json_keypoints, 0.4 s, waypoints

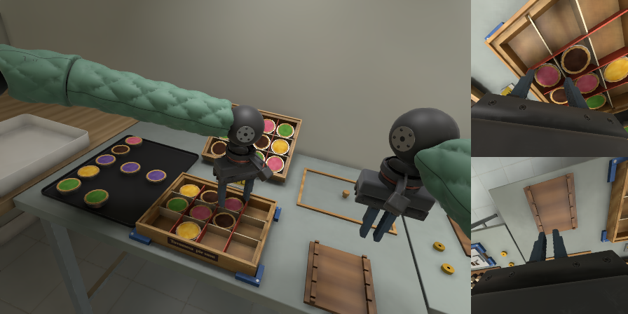R 432 -676 142, 0 0 -100, 36 93 0, 14. L 611 -427 52, 0 0 -100, -39 92 0, 60. Camera 82 -357 513, 84 -10 -53, -4 -99 11
{"right": {"points": [432.5, -675.7, 261.9, 426.0, -691.9, 142.0, 438.3, -660.1, 141.8]}, "left": {"points": [610.8, -426.5, 171.7, 595.4, -390.0, 51.5, 627.0, -463.7, 51.9]}}

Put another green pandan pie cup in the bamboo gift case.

{"right": {"points": [432.3, -674.9, 262.6, 425.8, -691.2, 142.7, 438.1, -659.4, 142.5]}, "left": {"points": [615.0, -350.9, 195.0, 598.8, -312.7, 74.8, 632.1, -390.0, 75.2]}}
